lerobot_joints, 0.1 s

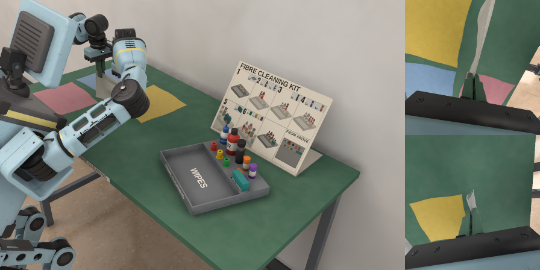R joints 155 20 -91 79 -65 103 -29, 538 -89 169, 0 0 -100, -100 -1 0, 2. L joints 149 20 -81 81 109 -109 -24, 532 93 168, 0 0 -100, -100 -2 0, 2. Torso joints 251. Base. Camera -274 -1264 920, 60 57 -56, 71 -70 6
{"right_j1.pos": 155.2, "right_j2.pos": 20.1, "right_j3.pos": -90.9, "right_j4.pos": 79.1, "right_j5.pos": -64.9, "right_j6.pos": 103.4, "right_j7.pos": -28.6, "right_grip.pos": 2, "left_j1.pos": 149.0, "left_j2.pos": 20.4, "left_j3.pos": -81.1, "left_j4.pos": 80.7, "left_j5.pos": 108.9, "left_j6.pos": -109.2, "left_j7.pos": -23.9, "left_grip.pos": 2, "t1.pos": 251.1, "forward.pos": 0.0, "left.pos": 0.0, "turn_left.pos": 0.0}

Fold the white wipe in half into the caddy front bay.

{"right_j1.pos": 155.2, "right_j2.pos": 20.3, "right_j3.pos": -90.9, "right_j4.pos": 79.2, "right_j5.pos": -65.0, "right_j6.pos": 103.4, "right_j7.pos": -28.7, "right_grip.pos": 1, "left_j1.pos": 149.0, "left_j2.pos": 20.3, "left_j3.pos": -81.2, "left_j4.pos": 80.6, "left_j5.pos": 108.9, "left_j6.pos": -109.3, "left_j7.pos": -23.9, "left_grip.pos": 2, "t1.pos": 251.1, "forward.pos": 2.4, "left.pos": -8.9, "turn_left.pos": -0.7}
